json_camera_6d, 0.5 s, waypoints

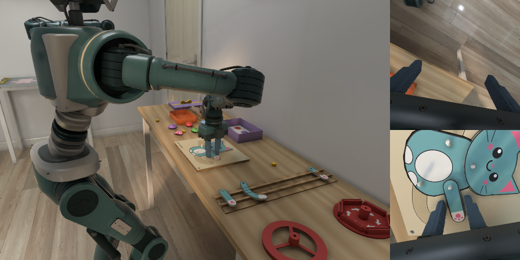R 69 90 992, 0 93 37, 82 -21 53, 33. L -430 -312 1317, -1 93 37, -64 -29 71, 110. Base. Camera 469, 1 -93 -37
{"right": {"position": [0.069, 0.090, 0.992], "rotation": [-0.573, -0.305, 0.761, 0.820, -0.210, 0.533], "gripper": 0.033}, "left": {"position": [-0.430, -0.312, 1.317], "rotation": [-0.766, 0.233, -0.599, -0.643, -0.289, 0.710], "gripper": 0.110}, "base": [0.000, 0.000, 0.000]}

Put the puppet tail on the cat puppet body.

{"right": {"position": [0.071, 0.072, 0.978], "rotation": [-0.569, -0.306, 0.763, 0.822, -0.208, 0.530], "gripper": 0.032}, "left": {"position": [-0.430, -0.312, 1.317], "rotation": [-0.766, 0.233, -0.599, -0.643, -0.289, 0.710], "gripper": 0.110}, "base": [0.000, 0.000, 0.000]}
